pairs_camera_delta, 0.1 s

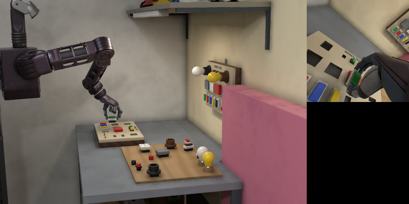R -200 74 2140, 2 98 18, 100 -2 2, 38, tips 13 14 104, 19 64 105, 5 64 105, -8 36 47, -18 35 43. Base. Camera 564, -2 -98 -18

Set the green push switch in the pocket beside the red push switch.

position x=-26 y=-9 z=+48 rotation rx=+0.0 ry=-3.9 rz=-0.7 grip=-15 thumb thumb_x=+0 thumb_y=+11 thumb_z=-1 index index_x=-1 index_y=-6 index_z=-1 middle middle_x=+0 middle_y=-5 middle_z=-2 ring ring_x=+0 ring_y=-1 ring_z=+1 little little_x=+0 little_y=+0 little_z=+0 | base forward=+0 left=+0 turn_left=+0.0
